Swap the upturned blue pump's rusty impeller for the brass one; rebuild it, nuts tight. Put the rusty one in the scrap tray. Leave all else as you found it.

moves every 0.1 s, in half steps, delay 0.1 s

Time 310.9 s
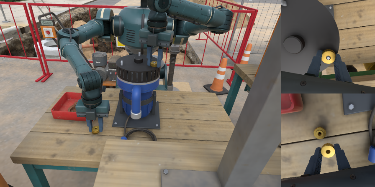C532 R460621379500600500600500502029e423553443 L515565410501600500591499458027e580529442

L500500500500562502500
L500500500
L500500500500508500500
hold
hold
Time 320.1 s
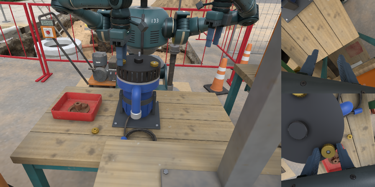C532 R484563412500600500503500400037e422517453 L575551436500600500577501564044e627527481

R500502500502380500500
R500500500502382500500
R500500500500380500500e500514494
R500500500500380500500
R500500500500380500500
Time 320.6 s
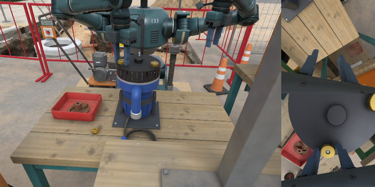C532 R484563412500600500591500459037e421522450 L575551436500600500577500564044e627527481

R500500500502380500500
R500500500500382500500
R502500500500380500500e502512494
R500500500500396500462
R500502500500478502500
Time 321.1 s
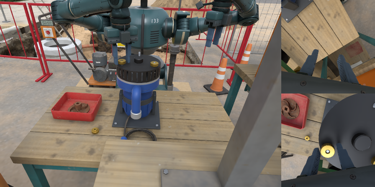C532 R484563412500600500580500560037e421527448 L575551436500600500577500564044e627527481

R500502500500568502500
R502500500500612500500
R502500500498620500500e500478508
R502500500498620500500
R502500502498618500500
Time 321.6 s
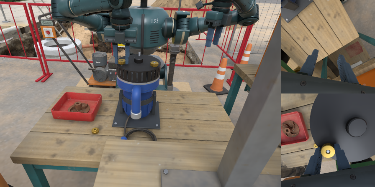C532 R483563412500600500597500475029e421523450 L575551436500600500577500564044e627527481

R502500502500620500500
R502500502500622500500e502478510
R502500500498620500500
R502500500498620500500
R502500500498618500500
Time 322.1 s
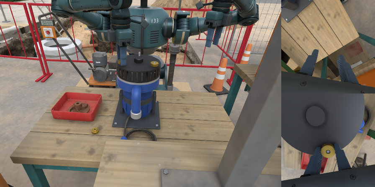C532 R483563412500600500520500402029e422518452 L575551436500600500577500564044e627527481

R502500500498620500500e504474512
R502498500498622500500
R502498500498622500500
R502498500498620500500
R502498500498620500500e510470516
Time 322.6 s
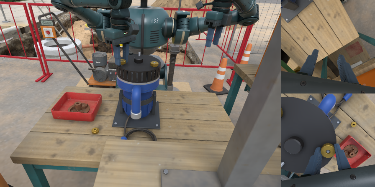C532 R484563412500600501420501440029e423513454 L575551436500600500577500564044e627527481

R502498500498620502500
R502498500498620502500
R502498500498620502500
R502498500498620502500
R500498500498620502500e519468519
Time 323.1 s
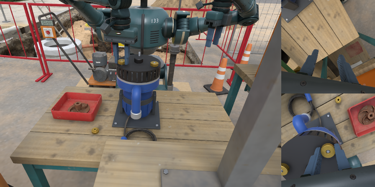C532 R484563412500600500411500545029e425506459 L575551436500600500577500564044e627527481

R500498500498612500500
R500498500500572500500
hold
R500498500500504500500
hold
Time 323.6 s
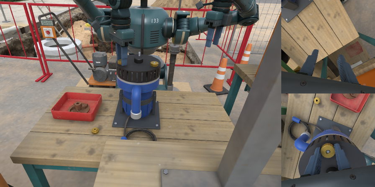C532 R484564412500600500447500585029e428502461 L575551436500600500577500564044e627527481

R500498500500492500510
R500498500500450500509
R500500500500404502500
R500502500500382502500
R500502500502380500500e488524486
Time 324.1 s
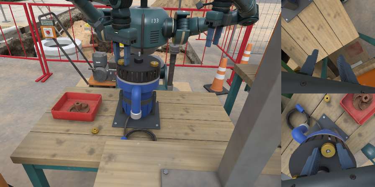C532 R484563412500600500414500552038e426504459 L575551436500600500577500564044e627527481

R500500500502380500500
R500500500500380500500
R500500500500380500500
R500500500502380500500
R500500500502380500500e494522488
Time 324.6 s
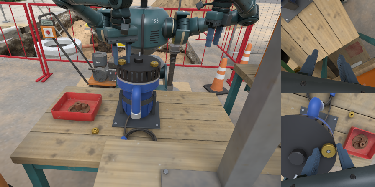C532 R484563412500600500416500445038e423511455 L575551436500600500577500564044e627527481

R500502500500380500500
R500500500500378500500
R500500500502380500500
R500500500502380500500e498518492
R500500500500380500500
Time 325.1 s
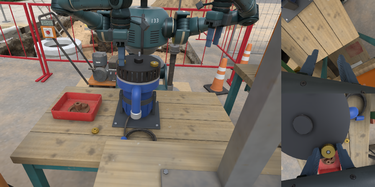C532 R484563412500600500524500403038e421519452 L575551436500600500577500564044e627527481

R500500500500380500500
R500502500502380500500
R500502500502378500500e500516492
R500500500500380500500
R500500500500380500500
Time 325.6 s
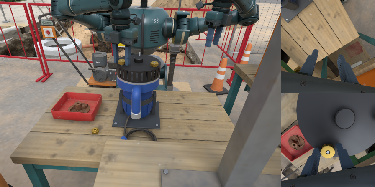C532 R484563412500600500598500479038e421524450 L575551436500600500577500564044e627527481

R500500500502378500500
R500500500502380500500
R502500500500398500462e502508496
R500500500498478500500
R500500500500566500500
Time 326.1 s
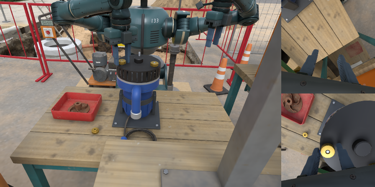C532 R484563411500600500582500557029e421527448 L575551436500600500577500564044e627527481

R502500502500610500500
R502500502500620500500
R502500502500620500500e500478510
R502500502500620500500
R502500502500622500500
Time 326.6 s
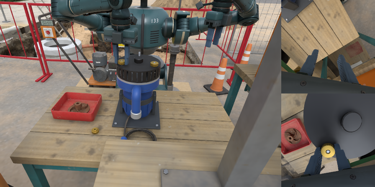C532 R483563411500600500594500466029e421524449 L575551436500600500577500564044e627527481

R502500502498620500500
R502500502498618500500e502478510
R502500502498620500500
R504500502498620500500
R504500500498620500500
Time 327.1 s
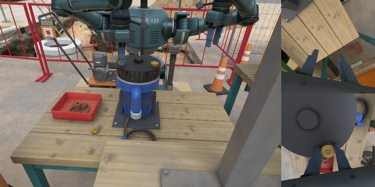C532 R483564412499600500499500400029e422518452 L575551436500600500577500564044e627527481

R504500500498620500500e506474512
R502498500498618500500
R502498500498618500500
R502498500498620500500
R502498500498620500500e510470516
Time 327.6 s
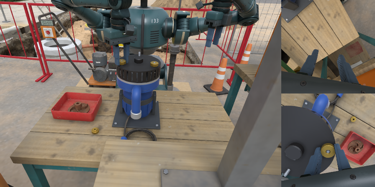C532 R484564412500600501415501447029e423513454 L575551436500600500577500564044e627527481

R502498500496618502500
R502498500498620502500
R502498500498620500500
R500498500498620500500e517468519
R500498500500620500500
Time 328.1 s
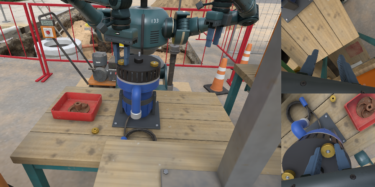C532 R484564412500600500421500562029e426504459 L575551435500600500577500564044e627527481

R500498500500618500500
R500498500498620500500
R500498500498620500500
R500498500498610500500
R500496502498570500500
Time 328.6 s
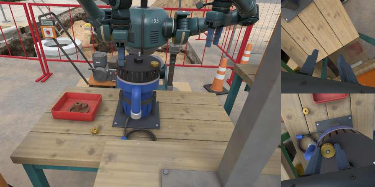C532 R484564412500600500518500598029e432497464 L575551435500600500577500564044e627527481

hold
hold
hold
R500498502500450502510e494506494
R500498502500400502509
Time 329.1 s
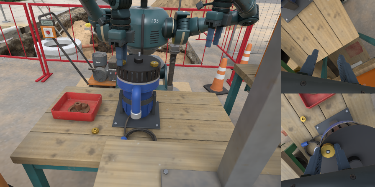C532 R484564412500600500516500599030e432497464 L575551435500600500577500564044e627527481

R500498500500380500500
R498502498500380500500
R500502498500380500500
R500500500502382500500
R500500500502382500500e488522486
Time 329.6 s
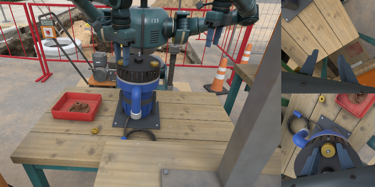C532 R484564412500600500426500567038e427504460 L575551436500600500577500564044e627527481

R500500500500380500500
R502500502500380500500
R500502500500382500500
R500502498500380500500
R500500500500380500500
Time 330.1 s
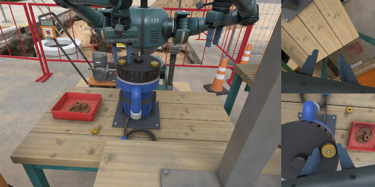C532 R484564412500600500412500453038e423512455 L575551436500600500577500564044e627527481

R500500500502380500500e496520492
R500500500502382500500
R500500500500382500500
R500500500500380500500
R500500500500380500500
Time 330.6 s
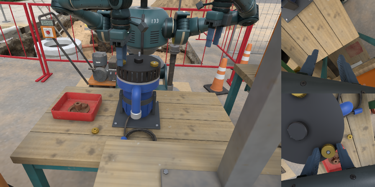C532 R484564412500600500504500400038e421518452 L575551436500600500577500564044e627527481

R500500500500382500500e498514492
R500500500500380500500
R500500500502380500500
R500502500502380502500
R500502500500380500500
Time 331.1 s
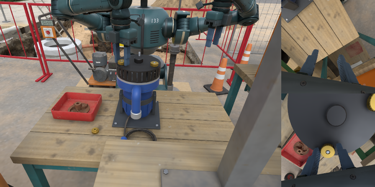C532 R484564412500600500591500459038e421524449 L575551436500600500577500564044e627527481

R500500500500380500500e500512496
R500500500500380500500
R502500500500380500500
R500500500502398500462
R498500500500480502500
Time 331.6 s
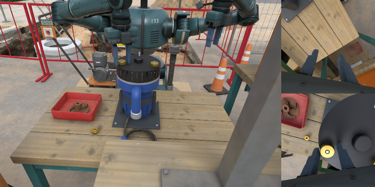C532 R484564412500600500584500554038e421527448 L575551436499600500577500564044e627527481

R500500500500568500500
R502500502500612500500e498480508
R502500502500620500500
R502500502500620500500
R502500502500620500500
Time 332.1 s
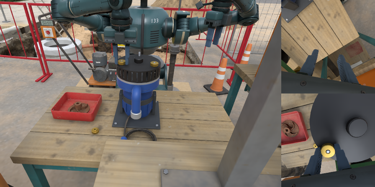C532 R483564411500600500599500487029e421525449 L575551435500600500577500564044e627527481

R502500502498622500500e500478510
R502500502498622500500
R504500502498620500500
R504500502500620500500
R504500500498620500500e504476510
